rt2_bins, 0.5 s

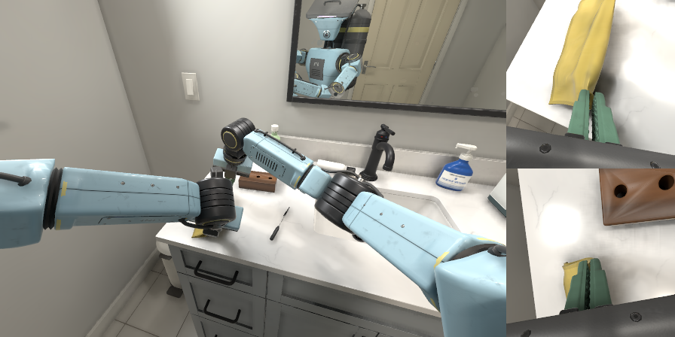R 636 -248 58, 34 4 -94, -54 -81 -23, 2. L 491 -149 60, 56 -15 -81, -54 -81 -22, 6. Camera 100 -43 470, 74 -41 -53, -48 -88 0

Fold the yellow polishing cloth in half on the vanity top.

0 106 96 105 133 125 128 249 106 95 104 134 125 128 247
